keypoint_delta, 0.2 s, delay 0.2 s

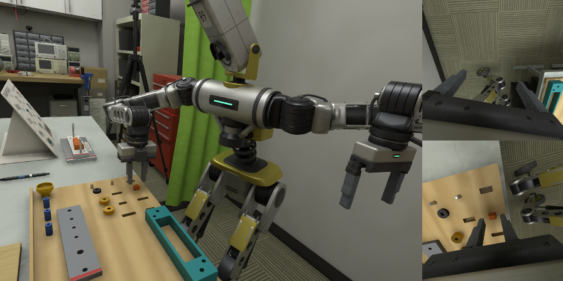R -202 386 731, 0 100 0, 83 0 56, 34. L 354 235 453, 0 100 0, -95 0 -32, 110. Base. Camera 441, 3 30 95, 99 -11 0

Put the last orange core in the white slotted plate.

R499520500 B500500500
